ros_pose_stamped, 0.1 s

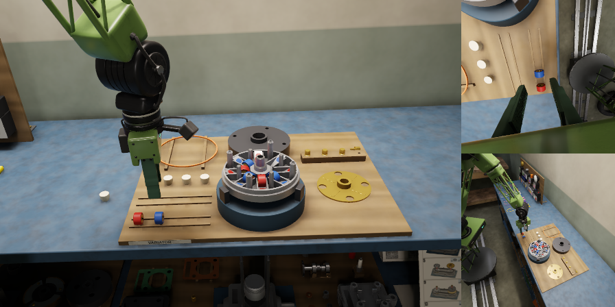R 655 29 94, 0 -1 -100, -77 -64 0, 43. Base. Camera 218 -441 538, 71 48 -51, 54 -84 -4
pose: {position: {x: 0.6555, y: 0.0292, z: 0.0945}, orientation: {x: 0.907, y: -0.422, z: 0.002, w: 0.003}}
gripper: {position: 0.0426}
base: {forward: 0.0000, left: 0.0000, turn_left: 0.000}

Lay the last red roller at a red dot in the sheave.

pose: {position: {x: 0.6358, y: 0.0561, z: 0.0694}, orientation: {x: 0.888, y: -0.459, z: -0.002, w: -0.001}}
